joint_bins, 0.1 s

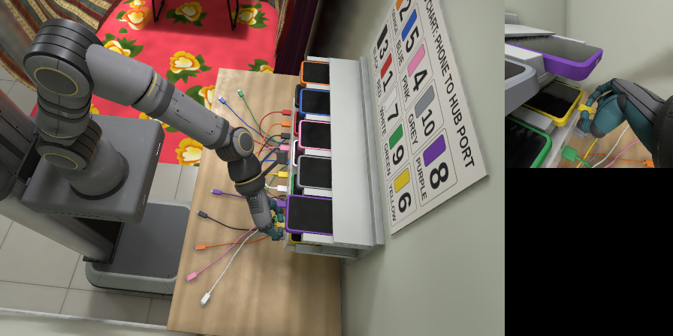R joints 1 17 2 118 99 -42 -13, 530 -110 153, 59 -6 -80, -3 -100 6, 3, tips 15 27 91, 17 48 92, 5 37 53. Torso joints 527. Base. Camera 459 -325 832, -1 46 -89, 99 10 4

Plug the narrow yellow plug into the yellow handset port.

128 127 128 130 127 128 130 0 128 128 128 128 128 128 128 128 128 128 128 128 128
